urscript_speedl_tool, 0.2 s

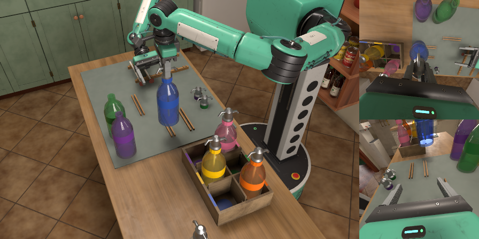R -124 939 1183, 42 41 -81, -89 1 -45, 96. L -57 703 923, -1 100 0, -30 0 95, 27. Base. Camera 1055, -1 71 70, 100 2 0

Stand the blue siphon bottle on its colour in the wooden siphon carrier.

speedl(in_tool([-0.032, -0.013, -0.032, 0.00, -0.67, 0.02]), a=5) # right
rq_move(32) # right
speedl(in_tool([0.024, -0.281, -0.006, 0.00, 0.00, 0.02]), a=5) # left
rq_move(255) # left
set_base([0.000, 0.000, 0.00])
